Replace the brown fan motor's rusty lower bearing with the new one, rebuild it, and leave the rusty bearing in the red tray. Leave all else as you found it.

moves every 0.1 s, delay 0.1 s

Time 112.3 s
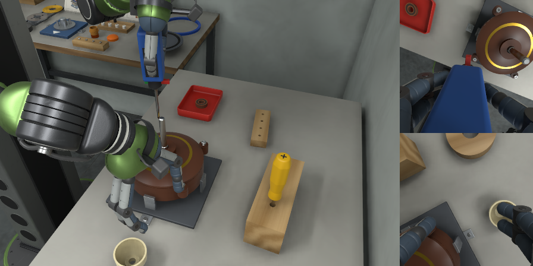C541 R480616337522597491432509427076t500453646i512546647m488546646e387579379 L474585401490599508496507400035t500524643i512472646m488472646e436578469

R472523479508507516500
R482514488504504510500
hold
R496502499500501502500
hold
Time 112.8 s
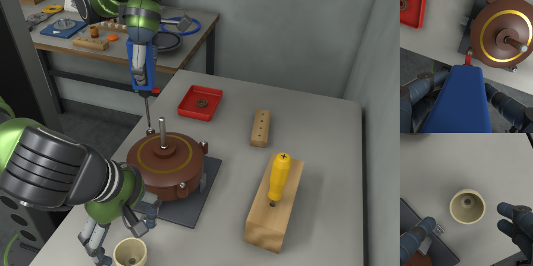C541 R469625329501600500425501434076t500453646i512546647m488546646e392579375 L471588399489599507493506400035t500524643i512472646m488472646e434578470

hold
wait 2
R501499501 L500499501
L500499502
hold
R500499501
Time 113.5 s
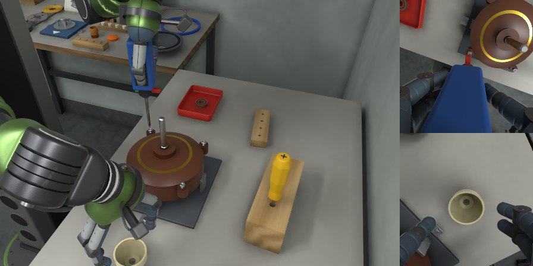C541 R469626329500600500425500434076t500453646i512546647m488546646e392579375 L471588399489599507493506400035t500524643i512472646m488472646e434578470

hold
hold
L499500500
L499502500500500499500
L499505500
L499507501
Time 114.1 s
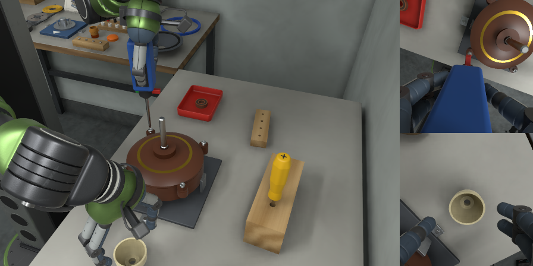C541 R469626329500600500425500434076t500453646i512546647m488546646e392579375 L471589399490599507493507400035t500524643i512472646m488472646e434578470

L499509501
L499510501
L499511501
Lt500461478i500536485m500536485
L500508502
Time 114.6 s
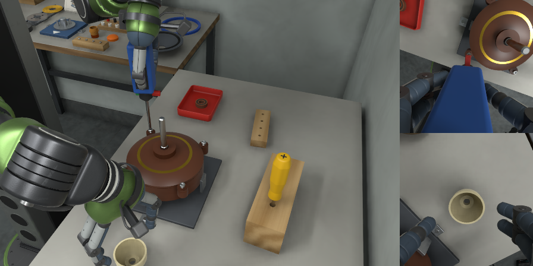C541 R469625329501600500425500434076t500453646i512546647m488546646e392579375 L471590398490599507493506400035t500524643i512472646m488472646e433578471

L500507502
hold
L499506502
hold
hold
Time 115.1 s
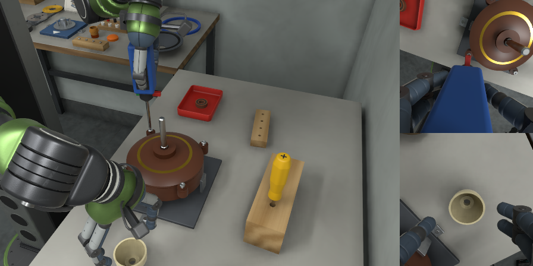C541 R469626329500600500425500434076t500453646i512546647m488546646e392579375 L471590398490599507493506400035t500524643i512472646m488472646e433578471

L499506502
L499506502
L499506502
hold
L499506502
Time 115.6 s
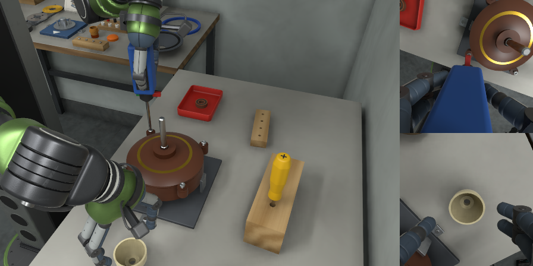C541 R469625329500600500425500434076t500453646i512546647m488546646e392579375 L471591398490599507493506400035t500524643i512472646m488472646e433578471

hold
hold
hold
hold
hold
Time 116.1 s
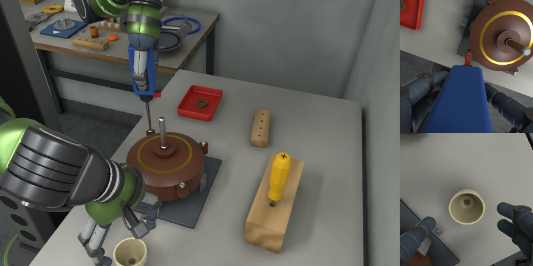C541 R469626329500600500425500434076t500453646i512546647m488546646e392579375 L471591398490599507493506400035t500524643i512472646m488472646e433578471

hold
L498506502
hold
hold
L499505502
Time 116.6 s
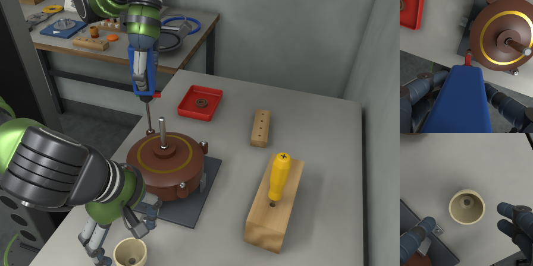C541 R469625329500600500425500434076t500453646i512546647m488546646e392579375 L471591398490599507493506400035t500524643i512472646m488472646e433578471

hold
hold
L499505501
hold
L499505501
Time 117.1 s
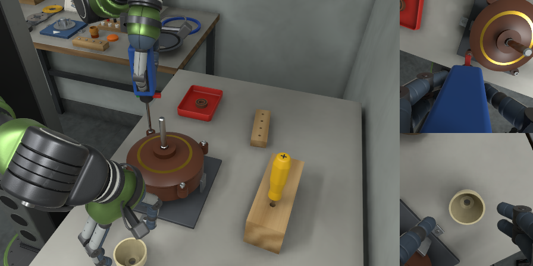C541 R469626329500600500425500434076t500453646i512546647m488546646e392579375 L471591399490599507493506400035t500524643i512472646m488472646e433578472

hold
hold
hold
hold
L499506502
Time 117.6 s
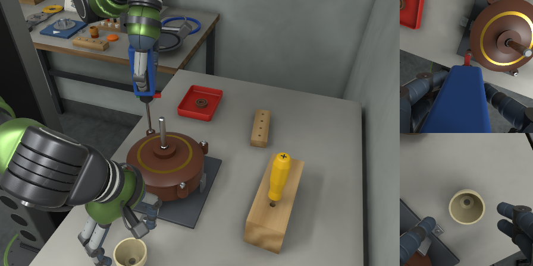C541 R469625329500600500425500434076t500453646i512546647m488546646e392579375 L471591398490599507495506400035t500524643i512472646m488473646e433578472

hold
L499505502
hold
hold
hold
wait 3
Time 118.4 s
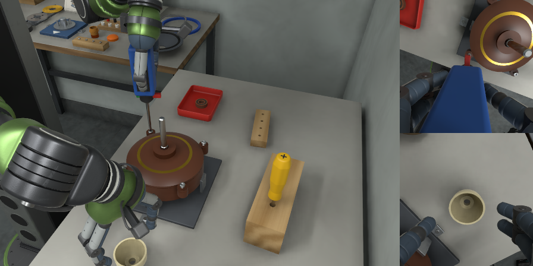C541 R469625329500600500425500434076t500453646i512546647m488546646e392579375 L471591398490599507495506400035t500524643i512472646m488472646e433578472

hold
L499499502500500500500
L499491501500498500500
L498479499
L496469494
L491471479
L485485464500501500500
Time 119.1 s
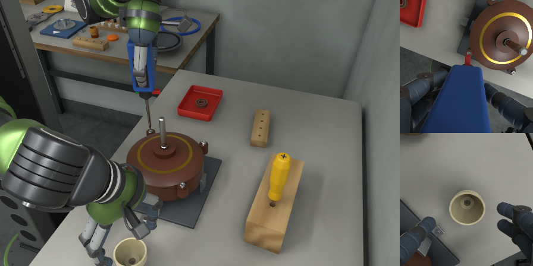C541 R469625329500600500425500434076t500453646i512546647m488546646e392579375 L471587398490599506497506400035t500524643i512472646m488472646e434578469

L482496451500502500500
L480500445500502500500
L480501444500502500500
L480502448
L485508461499501500500
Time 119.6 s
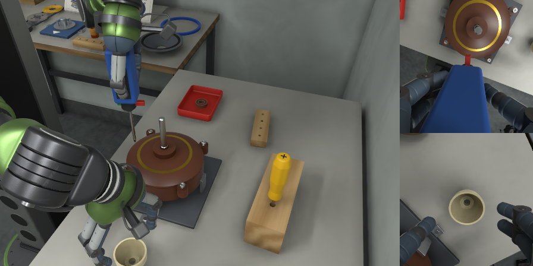C541 R469625329500600500425500434076t500453646i512546647m488546646e392579375 L465584382490599507495507400035t500524643i512472646m488472646e438575457

L490513477499501500500
L495512490
hold
hold
hold
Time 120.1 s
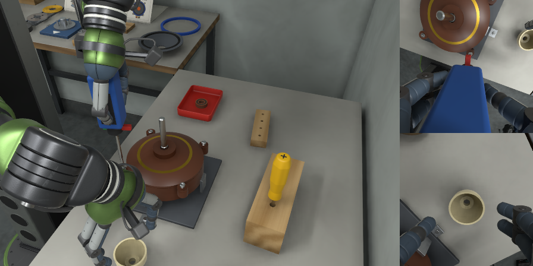C541 R469625329500600500425500434076t500453646i512546647m488546646e392579375 L461588368490599507493507400035t500524643i512472646m488472646e438574451

hold
L500500501
L500502500
L500506500
L499509500
L499512501
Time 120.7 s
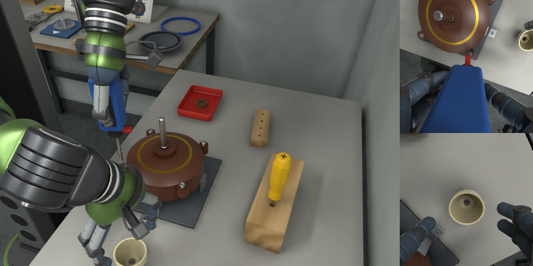C541 R469626329500600500425500434076t500453646i512546647m488546646e392579375 L461589368490599507493506400035t500524643i512472646m488472646e438574452

L499513502
L499512502
L499510502
L500508502
hold
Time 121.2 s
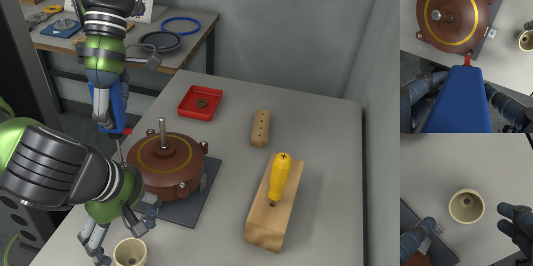C541 R469625329501600500425500434076t500453646i512546647m488546646e392579375 L461590368490599507493506400035t500524642i512472646m488472646e438574452

L500507502
L499507502
hold
hold
hold
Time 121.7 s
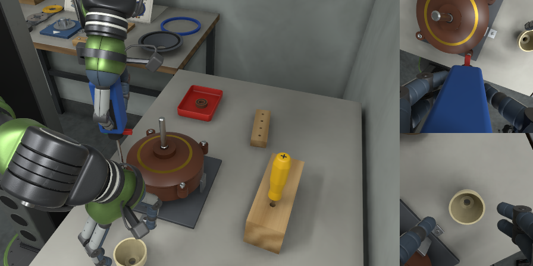C541 R469626329500600500425500434076t500453646i512546647m488546646e392579375 L461590368490599507493506400035t500524643i512472646m488472646e438574452

hold
hold
L499507502
hold
L499506502
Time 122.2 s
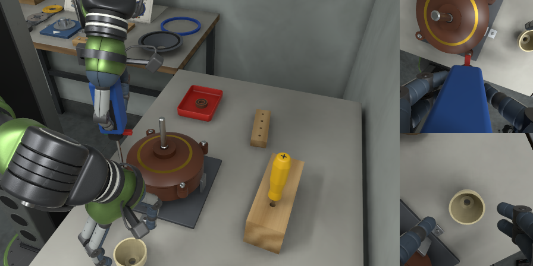C541 R469625329500600500425500434076t500453646i512546647m488546646e392579375 L461591368490599507493506400035t500524643i512472646m488472646e438574452

hold
hold
hold
hold
L499506502
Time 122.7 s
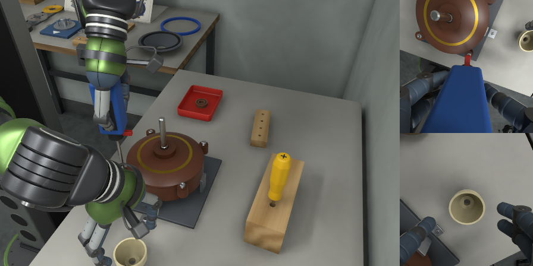C541 R469626329500600500425500434076t500453646i512546647m488546646e392579375 L461591368490599507493507400035t500524643i512472646m488472646e438574452

hold
hold
hold
L499506502
hold
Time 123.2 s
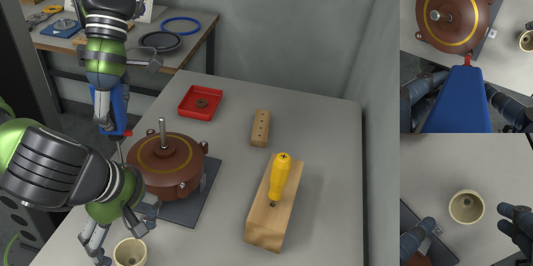C541 R469625329500600500425500434076t500453646i512546647m488546646e392579375 L461591368490599507493506400035t500524643i512472646m488472646e438574452

hold
hold
L499505502
L499506502
hold
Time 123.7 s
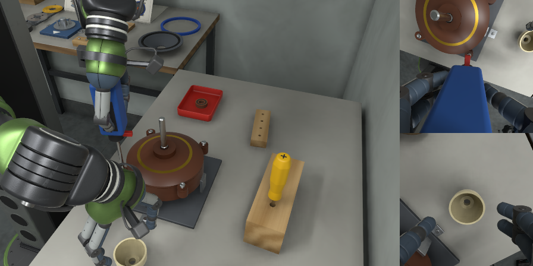C541 R469625329500600500425500434076t500453646i512546647m488546646e392579375 L461591368490599507493506400035t500524643i512472646m488472646e438574452

hold
hold
hold
hold
hold
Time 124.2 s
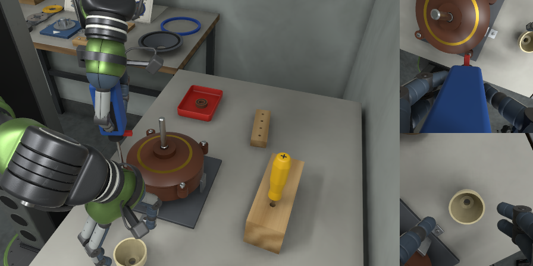C541 R469625329500600500425500434076t500453646i512546647m488546646e392579375 L461591368490599507495506400035t500524643i512471646m488472646e438574452

hold
hold
hold
L499506502
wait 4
L499499502500500500500
L499491502500498500500
L501479501
L506469499
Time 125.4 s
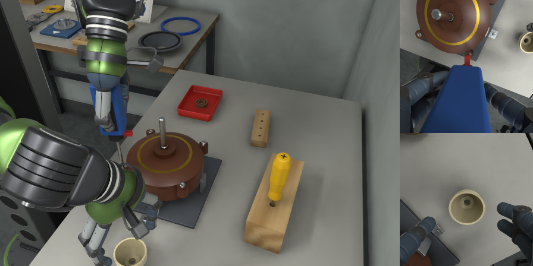C541 R469626329500600500425500434076t500453646i512546647m488546646e392579375 L461591368489599507496507400035t500524643i512472646m488472646e438574452

L521469494
L537484489500502500500
L550495484
L556499482500502500500
L557501482500502500500
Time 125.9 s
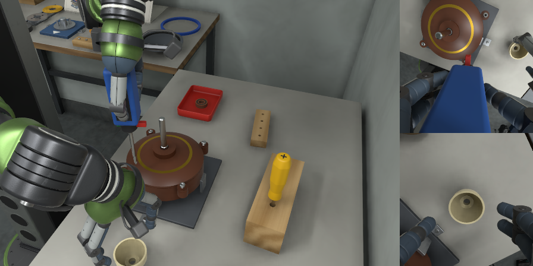C541 R469625329500600500425500434076t500453646i512546647m488546646e392579375 L471583364489599507495507400035t500524643i512472646m488472646e444570445

L553502483
L539507488
L524512493499501499500
L511511498
hold
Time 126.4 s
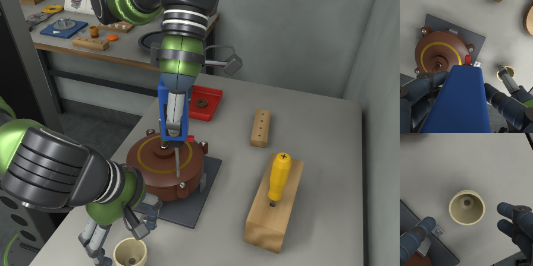C541 R469626329500600500425500434076t500453646i512546647m488546646e392579375 L490586358489599508494507400035t500524643i512472646m488472646e454564438

L500502501
hold
L499499501
hold
L499500502
L499502502
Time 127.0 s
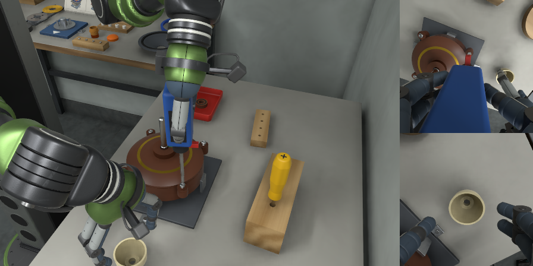C541 R469626329500600500425500434076t500453646i512546647m488546646e392579375 L491588357490599507493506400035t500524643i512472646m488472646e454564438

L499506502
L499509502
L499511501
L499513501
hold
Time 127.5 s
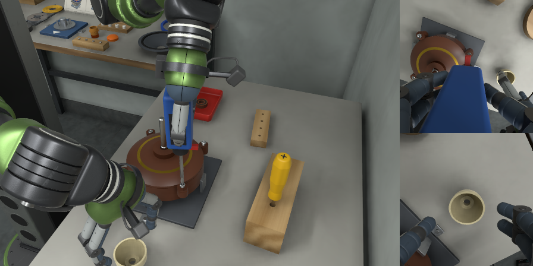C541 R469625329500600500425500434076t500453646i512546647m488546646e392579375 L491590358490599507493506400035t500524643i512472646m488472646e454565439

L499510502
L499509502
hold
L499508502
L499507503
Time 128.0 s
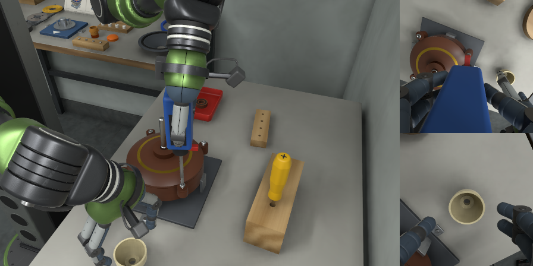C541 R469626329500600500425500434076t500453646i512546647m488546646e392579375 L491590357490599507493506400035t500524643i512472646m488472646e454564438

hold
hold
hold
L499507502
hold
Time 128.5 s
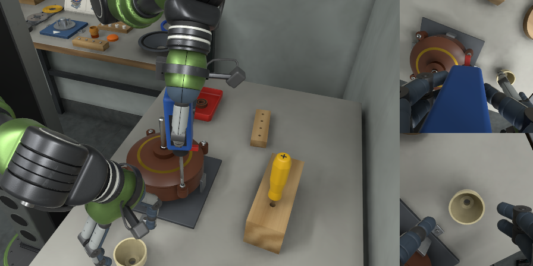C541 R469625329500600500425500434076t500453646i512546647m488546646e392579375 L491590357490599507493506400035t500524643i512472646m488472646e454565438

hold
hold
hold
hold
hold
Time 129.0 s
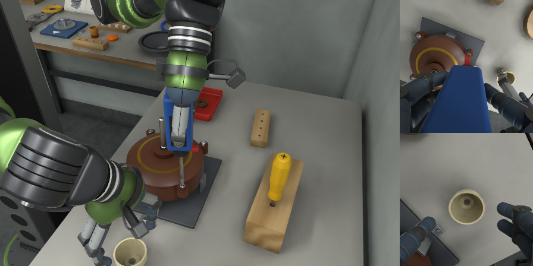C541 R469625329500600500425500434076t500453646i512546647m488546646e392579375 L491591357490599507493506400035t500524643i512472646m488472646e454565438

L499506502
hold
L499506502
hold
L499506502
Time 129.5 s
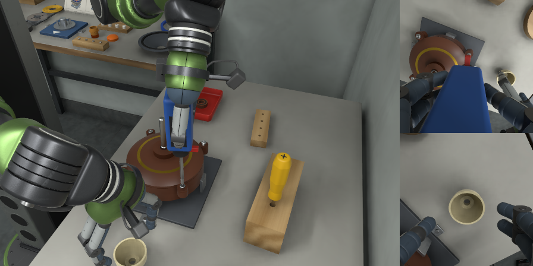C541 R469625329500600500425500434076t500453646i512546647m488546646e392579375 L491591357490599507493506400035t500524643i512472646m488472646e454565439

hold
hold
L499506502
hold
hold
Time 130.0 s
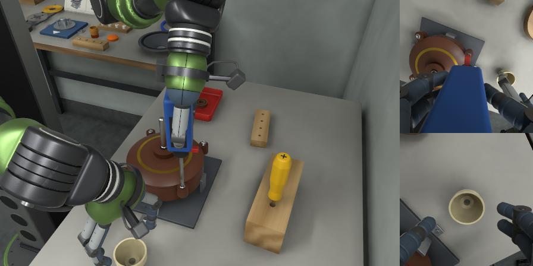C541 R469625329500600500425500434076t500453646i512546647m488546646e392579375 L491591357490599507493506400035t500524643i512472646m488472646e454565439

L499506502
hold
hold
hold
hold
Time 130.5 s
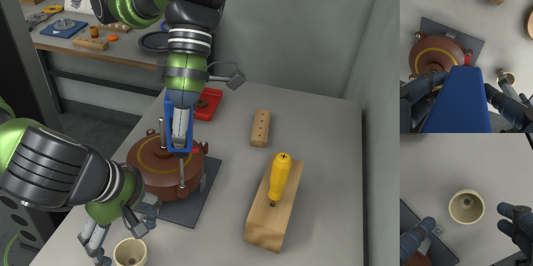C541 R469625329500600500425500434076t500453646i512546647m488546646e392579375 L491591357490599507494506400035t500524643i512472646m488472646e453565439

hold
hold
L499506502
hold
hold
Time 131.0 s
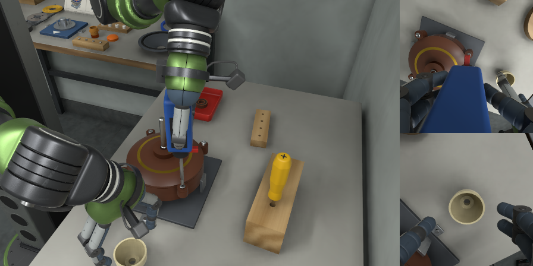C541 R469625329500600500425500434076t500453646i512546647m488546646e392579375 L491591357490599507495506400035t500524643i512471646m488472646e453565439

hold
hold
L499507502
hold
hold
L499506503
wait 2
L499499502500500500500
L499491503500498500500
L500479504
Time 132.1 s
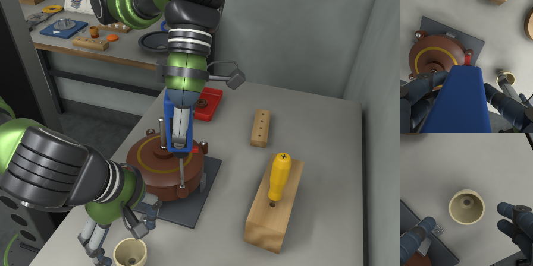C541 R469626329500600500425500434076t500453646i512546647m488546646e392579375 L491591357490599507495507400035t500524643i512472646m488472646e453565439

L501469509
L507469523
L512484541500501500500
L517496553500502500500
L519500558
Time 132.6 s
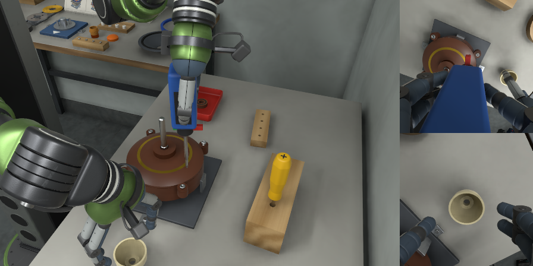C541 R469625329500600500425501434076t500453646i512546647m488546646e392579375 L494583366490599507496506400035t500524643i512472646m488472646e454565441

L520501557501502500500
L518503554501502500500
L513508541
L507513527
L503512513
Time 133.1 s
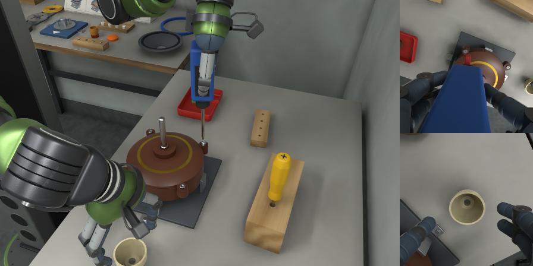C541 R469625329500600500425500434076t500453646i512546647m488546646e392579375 L501585386490599507494506400035t500524643i512472646m488472646e454570452

hold
L500502502
hold
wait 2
L499499501
L498502500
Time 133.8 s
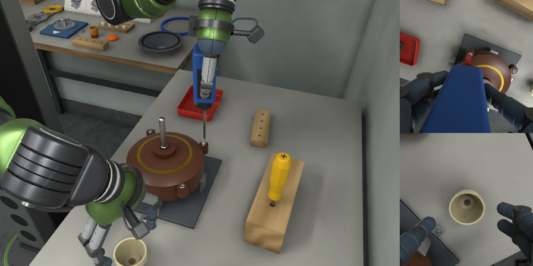C541 R469626329500600500425500434076t500453646i512546647m488546646e392579375 L502588388490599508493507400035t500524643i512472646m488472646e453572455

L498505500500500501500
L499509500
L499511501
L499513502
L499513502
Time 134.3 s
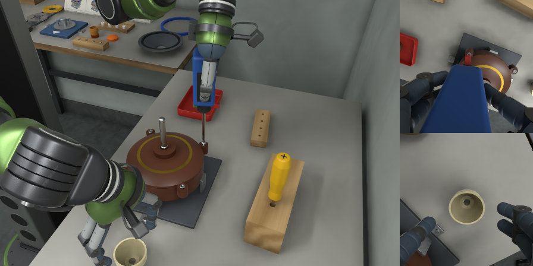C541 R469625329500600500425500434076t500453646i512546647m488546646e392579375 L502590388490599507493507400035t500524643i512472646m488472646e453572455

L499511502
L500509502
L499508502
L499507502
hold
